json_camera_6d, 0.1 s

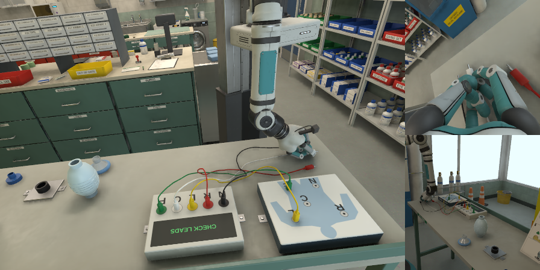R 392 60 806, 80 47 37, -59 70 40, 23, tips 0 32 90, 9 1 140, -3 -11 125, 8 -14 107, -14 -2 144. Base. Camera 1381, -10 -83 -54
{"arm": {"position": [0.392, 0.060, 0.806], "rotation": [0.072, 0.541, -0.838, -0.591, 0.700, 0.401], "gripper": 0.023, "thumb": [0.000, 0.032, 0.090], "index": [0.009, 0.001, 0.140], "middle": [-0.003, -0.011, 0.125], "ring": [0.008, -0.014, 0.107], "little": [-0.014, -0.002, 0.144]}, "base": [0.000, 0.000, 0.000]}

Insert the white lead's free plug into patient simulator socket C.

{"arm": {"position": [0.389, 0.031, 0.783], "rotation": [0.106, 0.536, -0.838, -0.689, 0.647, 0.327], "gripper": 0.029, "thumb": [0.000, 0.028, 0.100], "index": [-0.007, 0.002, 0.129], "middle": [-0.011, -0.015, 0.115], "ring": [0.012, -0.017, 0.093], "little": [0.002, 0.001, 0.134]}, "base": [0.000, 0.000, 0.000]}
